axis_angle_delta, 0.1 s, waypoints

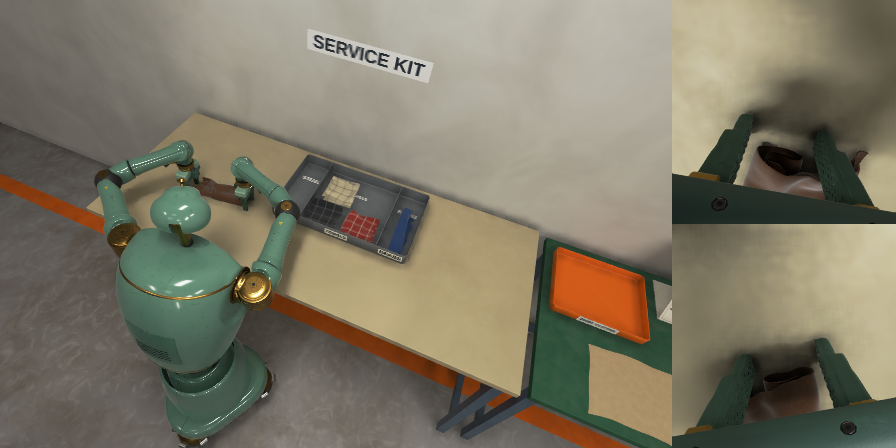R 577 50 14, -1 -1 -100, -100 -8 1, 54. L 561 317 14, 0 0 -100, 100 7 0, 54. Base. Camera -350 -621 1287, 60 17 -78, 36 -93 7

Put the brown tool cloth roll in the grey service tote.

right position: -0.1 1.7 0.0; rotation: 0.85 -0.23 -0.47 0.3
left position: 0.1 -1.7 0.0
base: 0.0 0.0 0.0
